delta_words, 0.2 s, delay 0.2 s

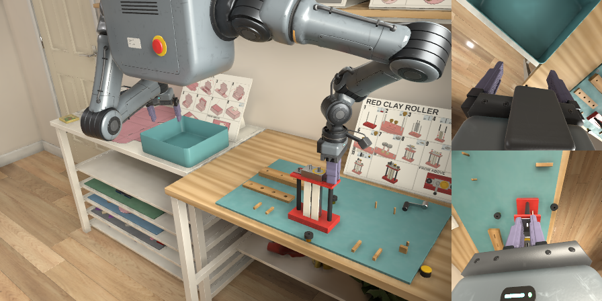R 269 602 1043, 1 100 1, -51 1 -86, 17. L -273 557 1511, 6 97 25, 98 -2 -19, 94. Base. Camera 783, -3 43 90, 100 7 0

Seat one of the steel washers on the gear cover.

R left 1 open 15 L right 0 B500500500
